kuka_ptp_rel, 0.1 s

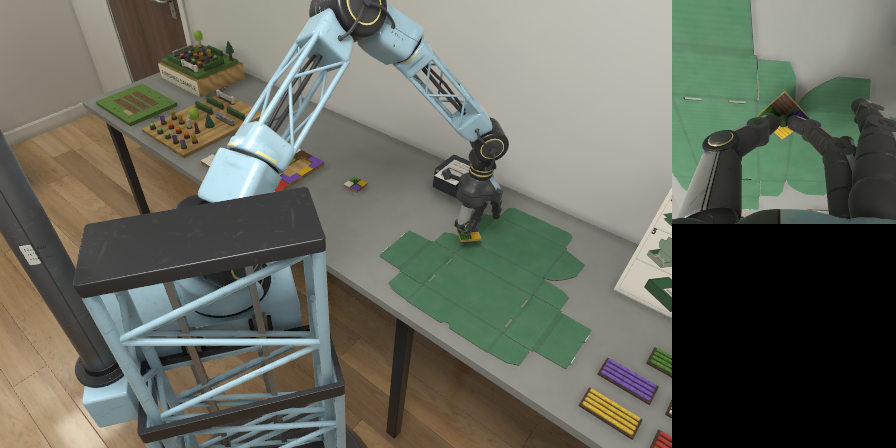R joints 43 56 -36 97 45 42 -46, 318 -647 74, 0 0 -100, 57 -82 0, 9, tips 0 -18 175, 30 96 176, 0 14 177, -30 95 176. Torso joints 578. Base. Camera -589 -61 999, 73 -17 -66, -24 -97 -2

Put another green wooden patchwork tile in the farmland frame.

PTP_REL {A1 -2.76, A2 -0.14, A3 -0.45, A4 0.86, A5 0.98, A6 -0.10, A7 3.38}
GRIP(0.0)
